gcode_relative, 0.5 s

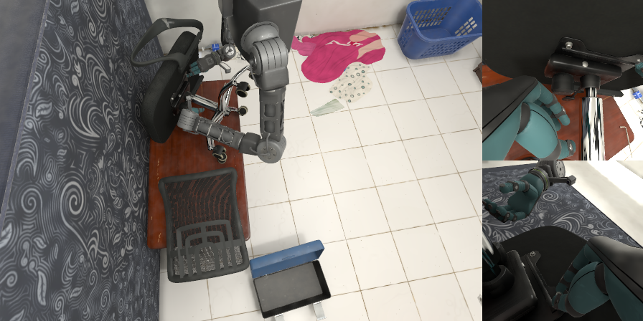R 279 -100 688, 90 -7 -42, 38 57 72, 0, tips 15 36 124, 16 56 126, 6 45 63, -10 43 56. L 287 93 666, -69 -38 -62, -73 42 55, 22, tips 15 -29 124, 21 -66 126, 4 -66 125, -12 -66 122. Base. Camera 322 794 1839, -12 -32 -94, -95 32 1

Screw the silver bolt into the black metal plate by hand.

T1 G91 G1 X-0.2 Y-1.6 Z-3.7 A36.1 B-27.2 C-4.2 S0.0
